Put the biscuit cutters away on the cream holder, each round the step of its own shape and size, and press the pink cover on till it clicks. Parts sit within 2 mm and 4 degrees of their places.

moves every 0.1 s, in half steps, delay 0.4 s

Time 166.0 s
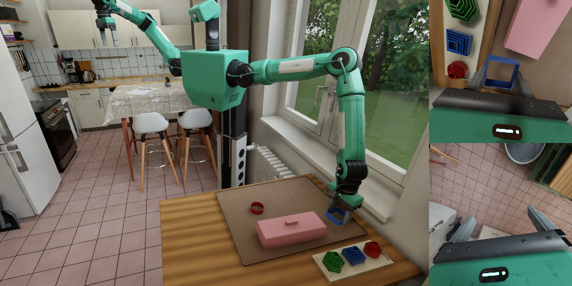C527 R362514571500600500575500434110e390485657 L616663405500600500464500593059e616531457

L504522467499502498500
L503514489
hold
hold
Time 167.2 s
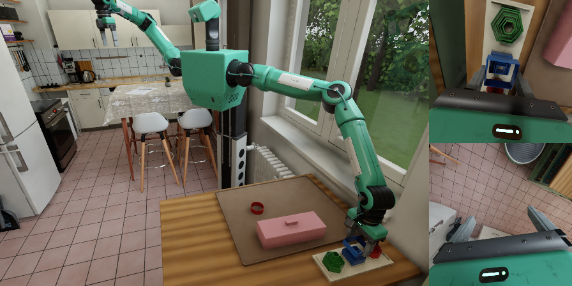C527 R362514571500600500575500433110e390485657 L620671379500600500475500597059e613559452

L500516504
L502506503
L499504503
hold
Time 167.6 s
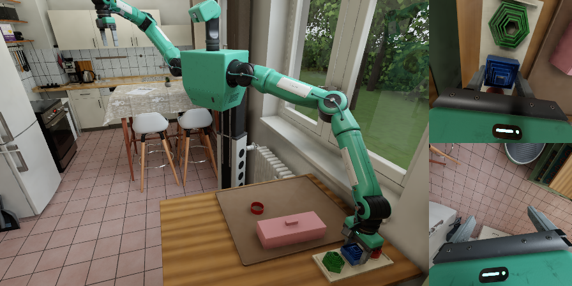C527 R362514571500600500575500434110e390485657 L620680379500600500475500597059e610568452

hold
hold
L499498503500500500510
hold
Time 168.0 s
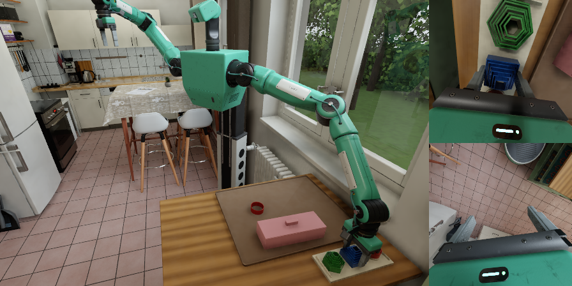C527 R362514571500600500575500434110e390485657 L620683379500600500475500597059e609570452

hold
L501498502
L502478503
L500444504
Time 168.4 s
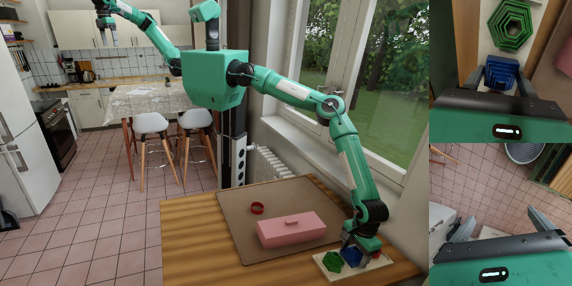C527 R362514571500600500575500434110e390485657 L620683379500600500475500597069e609570452

L488420512500502500500
L470412527
L452424545500502500503
L435446558501504502500
